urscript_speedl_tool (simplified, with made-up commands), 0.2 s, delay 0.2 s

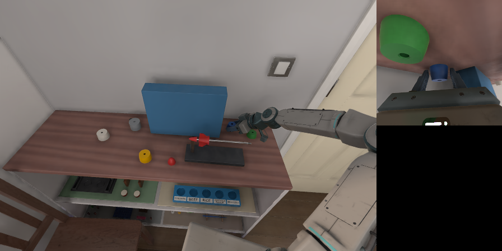R 222 634 613, -51 71 49, -69 0 -73, 53. Base. Head 17 46. Camera 1493, 0 72 70, 100 0 0

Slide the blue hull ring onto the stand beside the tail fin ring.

speedl(in_tool([0.000, 0.000, 0.000, 0.00, 0.00, 0.00]), a=5)
rq_move(146)
set_base([0.000, 0.000, 0.00])
set_head([0.00, 0.00])
